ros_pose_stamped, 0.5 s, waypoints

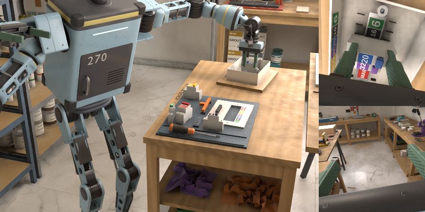R 372 -436 1333, 91 40 -7, 41 -90 15, 110. L 297 730 946, 1 0 -100, -94 -34 -1, 44. Base. Camera 1532 -961 1678, -68 60 -43, 66 75 -1
right_pose: {position: {x: 0.3720, y: -0.4358, z: 1.3328}, orientation: {x: -0.701, y: -0.204, z: -0.677, w: 0.091}}
right_gripper: {position: 0.1100}
left_pose: {position: {x: 0.2975, y: 0.7304, z: 0.9458}, orientation: {x: -0.819, y: 0.574, z: -0.005, w: 0.001}}
left_gripper: {position: 0.0441}
base: {forward: 0.0000, left: 0.0000, turn_left: 0.000}

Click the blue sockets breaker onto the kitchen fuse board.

right_pose: {position: {x: 0.3719, y: -0.4353, z: 1.3327}, orientation: {x: -0.701, y: -0.204, z: -0.677, w: 0.091}}
left_pose: {position: {x: 0.2950, y: 0.7348, z: 0.9208}, orientation: {x: -0.819, y: 0.574, z: -0.005, w: 0.001}}
left_gripper: {position: 0.0341}
base: {forward: -0.0001, left: 0.0000, turn_left: 0.000}
